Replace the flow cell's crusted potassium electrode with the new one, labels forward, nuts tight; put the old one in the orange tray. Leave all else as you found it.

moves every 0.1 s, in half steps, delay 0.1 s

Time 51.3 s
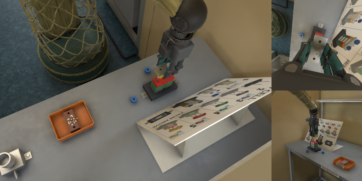C564 R540654347500600500548500412033e449553412

hold
R500504500
R500508500
R500510500
R500506500
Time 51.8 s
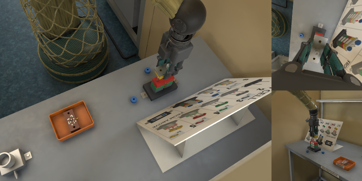C564 R540655347500600500548500412033e449553412

R500506500
R500506500
hold
hold
hold
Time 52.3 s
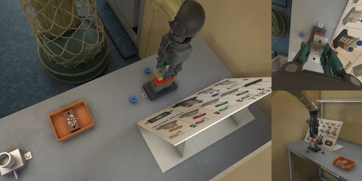C564 R540657346500600500548500412033e449554412

R501508502
R501518502
R500534500
R500542500
R500546500
R500554500
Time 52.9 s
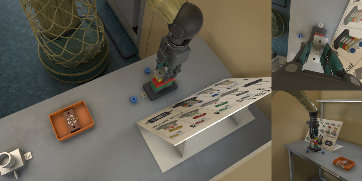C564 R540660347500600499547499412034e450555411

R500556500
hold
hold
R501494502
hold
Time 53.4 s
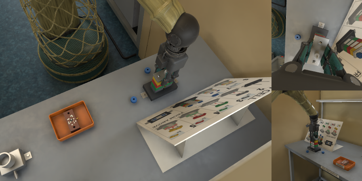C564 R540667347500600500548500412033e451558410

hold
R501500502
R501500502
hold
hold
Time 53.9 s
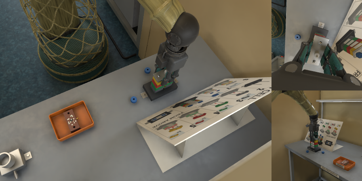C564 R540667347500600500548500412033e451558410

hold
R501500502500500500515
hold
hold
hold
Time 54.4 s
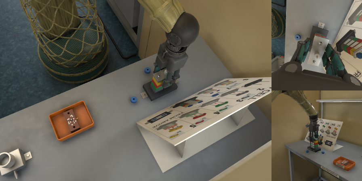C564 R540667347500600500548500412049e451558410

hold
R500494500
R500486500
R500470500
R498458501
R500444500
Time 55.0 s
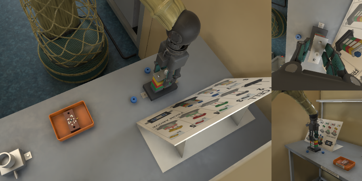C564 R541664347500600500548500412049e451557410

R498438499500500500497
R483442492e482474509
R464454483500500500496e472472503
R439470466e458470488
R420488455e447472479
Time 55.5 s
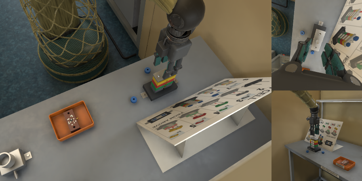C564 R537650345500600499547500412044e446550412

R417514454e452482474
R428542461500500500496e466496472
R449572470e484510469
R463594479e500526467
R478600487e511534470
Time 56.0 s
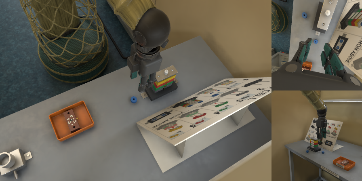C564 R518657334500600500548499412040e435547405

R490592492e516536475
R495566497500500500500e516526483
R498542501500500500497
R501516502500500500497
R501504502
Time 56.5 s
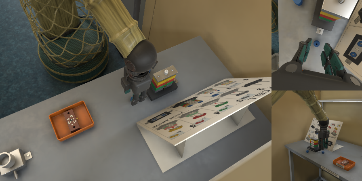C564 R514678332500600500548500412038e438554399

hold
hold
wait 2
R500506500
R500516500
R500528500
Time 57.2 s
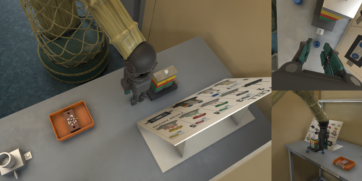C564 R514679332500600500548500412037e438555399

R502534501
R501530502
R501520502
R500508500
R500502500
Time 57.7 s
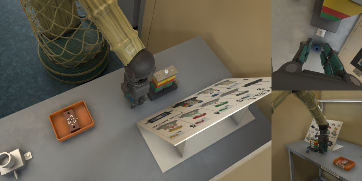C564 R514686332500600500548500412037e440559397

R500500500500500500475
hold
hold
hold
hold
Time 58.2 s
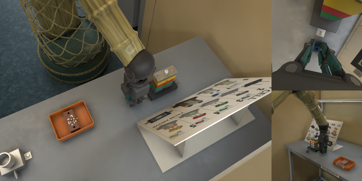C564 R514687332500600500548500412021e440559397

hold
R500490500
R500480500
R501464502
R501448502
R499430502
R500418500
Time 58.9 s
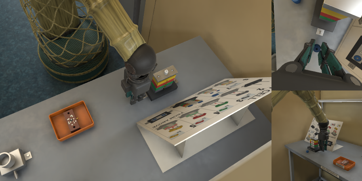C564 R514679332500600500548500412021e438555399

R503408503500500500500
R508402506
R520408513
R534420520
R553450529
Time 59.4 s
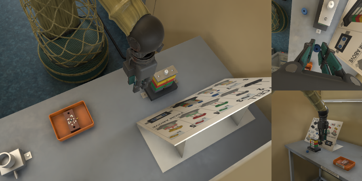C564 R516655333500600500548500412021e434546405

R566478536
R566506538
R559522534e544524519
R537526521
R517526510
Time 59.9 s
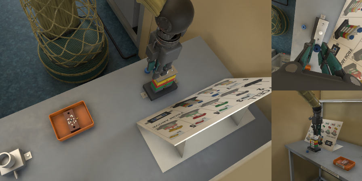C564 R532650342500600500548500412021e443549411

hold
R500504500
hold
hold
R500506500
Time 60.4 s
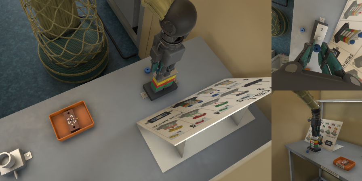C564 R534654343500600500548500412021e445550411

R500510500
R500510500
R500508500
R500508500
R500508500
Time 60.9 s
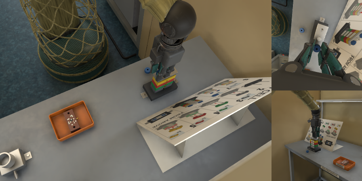C564 R534656343500600500548500412021e445551410

hold
hold
hold
R500504500
R500508500
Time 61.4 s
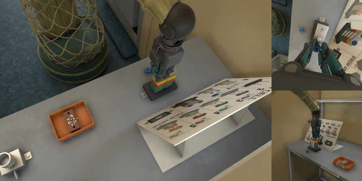C564 R534657343500600500548500412021e446552410

R501510502
R501512502
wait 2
R500506500
R500502500500500500524
hold
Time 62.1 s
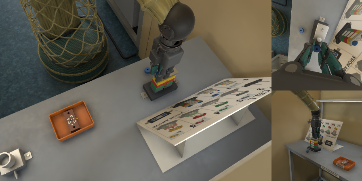C564 R534657343500600500548500412021e446552410

R501500502
hold
hold
R503502503
R510508506
